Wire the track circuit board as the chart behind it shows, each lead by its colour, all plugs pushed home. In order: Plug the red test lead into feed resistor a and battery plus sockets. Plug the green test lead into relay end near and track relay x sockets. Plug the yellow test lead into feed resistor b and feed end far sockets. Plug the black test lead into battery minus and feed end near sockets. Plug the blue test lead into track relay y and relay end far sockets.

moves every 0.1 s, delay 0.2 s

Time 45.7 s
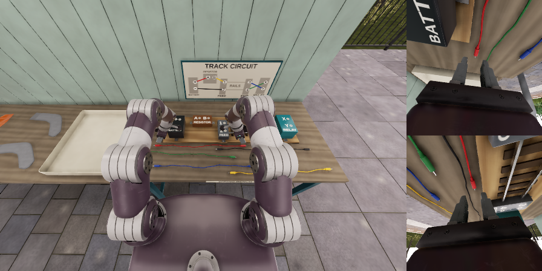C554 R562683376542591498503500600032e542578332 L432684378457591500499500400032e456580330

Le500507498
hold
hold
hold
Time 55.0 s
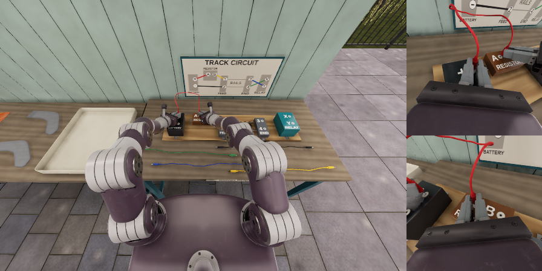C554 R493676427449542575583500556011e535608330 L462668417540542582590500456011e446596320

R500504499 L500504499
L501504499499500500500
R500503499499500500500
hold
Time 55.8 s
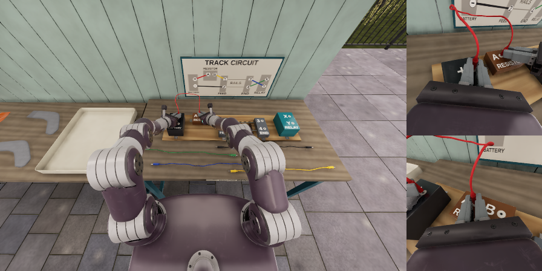C554 R493677427449542575583500556011e535610331 L462670418540541582590500456011e445597321

R500511499 L501512499
R500514499 L501515500
R500516499 L501517500
R500518499 L501519500
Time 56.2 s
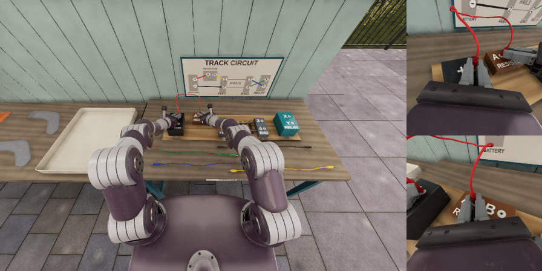C553 R493678429449540576583500556011e535613332 L462671419540540582590500456011e445600323

R500515499
hold
hold
hold
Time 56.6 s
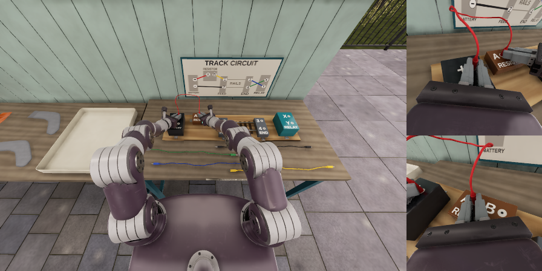C553 R493679430448538577583500556011e535615333 L462672420541538583590500456011e445601324

R501510499 L501511500
R500505499 L501505500
R500501499 L501501500
R500498499 L501498500
R500497499 L501497500
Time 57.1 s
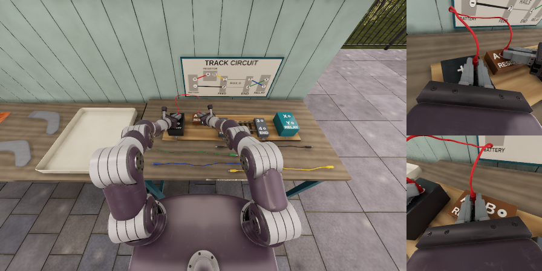C554 R493679428449540576583500556011e535612331 L462671418541540582590500456011e445599322

hold
hold
R500497499500500500518 L501497499501500500518
hold
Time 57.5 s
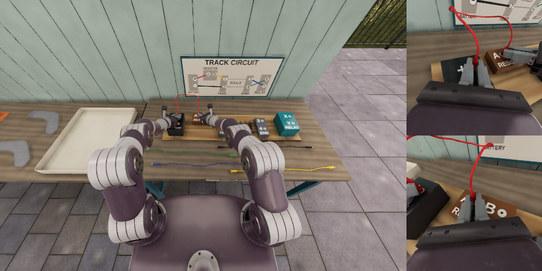C554 R493679427449542575583500556011e535611330 L462671417540542581590499456011e445598321

hold
hold
hold
hold
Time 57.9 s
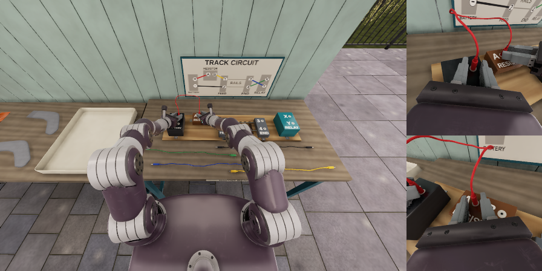C554 R493678427449542575583500556029e535610331 L462671418540541582590500456029e445598321

R502498498 L500498498
R503496495 L499496495
R505493491 L496494491499500501500
R508490486500499499500 L494491486499501502500
R511486481498497498500 L491490483497502503500
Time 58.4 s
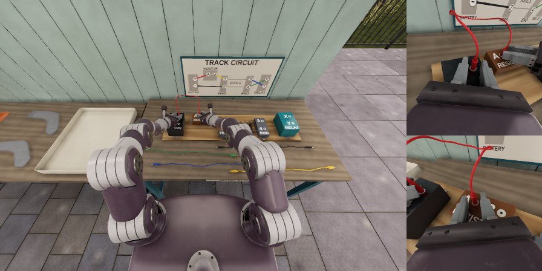C554 R494677426449542575583500556029e536608329 L462670416540542582590500456029e445596320

R512483476495495496500 L489489481496504506500
R513481473493493494500 L487491480493506509500
R513480471491491492500 L486493481491508511500
R514482470489491491500 L485495482490509512500
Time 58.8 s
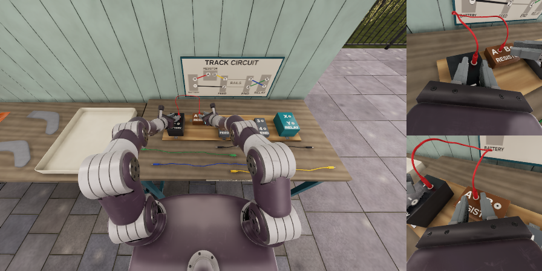C554 R498673420448546572581499559029e538599327 L458667411540546579588503453029e443590317

R514485469489491489500 L485496483490510513500
R514489470490491487500 L484496482490509514500
R514493471491491486500 L484497482491509515500
R514497472492493485500 L484498483492508516500
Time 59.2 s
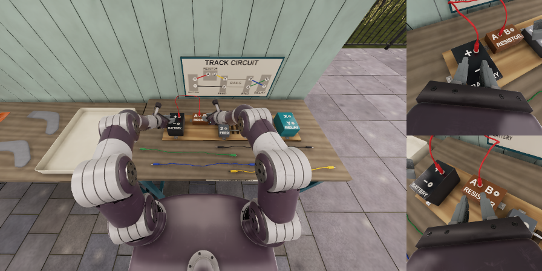C554 R503665408447561559573498568029e541582324 L452665403540563567581510442029e440580316

R515501472493494484500 L484500484493507516500
R515502473493493484500 L484501484493507517500
R514502473492493484500 L484501484493507517500
R514502473492493485500 L484501484494507517500
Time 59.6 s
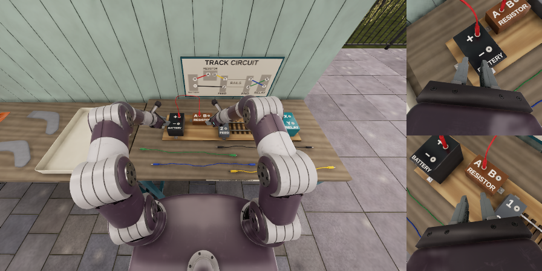C554 R510664395458579545563490577029e542567321 L445664396530579554569521430029e440570316

R514502474492492486500 L483501483493508517500
R514502474491491486500 L483501483493508516500
R515501474490491486500 L483501483492509515500
R515502474489492486500 L484501483491509515500
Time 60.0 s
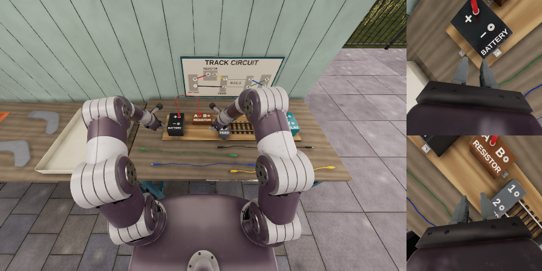C554 R515665385471590532552487584029e540560320 L437665389515589543554529421029e440564316

R515502475490492487500 L483500482490509514500
R515503476490492486500 L483501482490509514500
R514504477491492486500 L483501482490510514500
R513508479492492485500 L483502483490510514500
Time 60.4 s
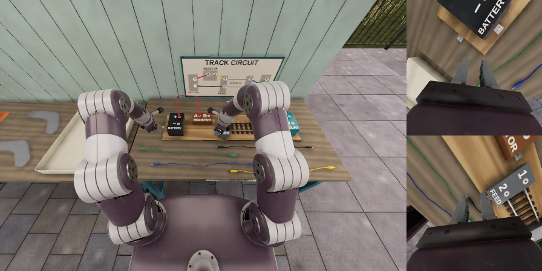C554 R521666375486598516539491592029e538558319 L430665382502595531538528412029e441561317

R512512482493493484500 L483505483489509514500
R512514484494493484500 L483509483490509514500
R511515485494493484500 L484514484490510514500
R511515486494493484500 L485518484490510514500
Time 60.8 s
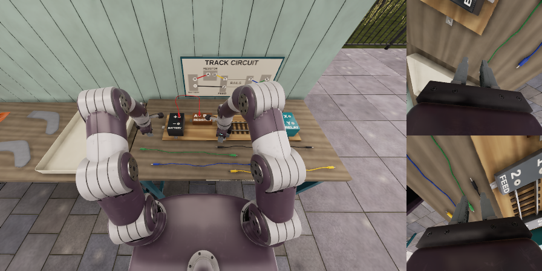C554 R526670367506600504527494596029e534560321 L423667376486597517520520404029e441561318

R511516486495493484500 L485521485490509514500
R510515487496493485500 L486521487491509513500
R509512488496494487500 L487519488492508512500
R507509490496495490500 L490514491494506510500
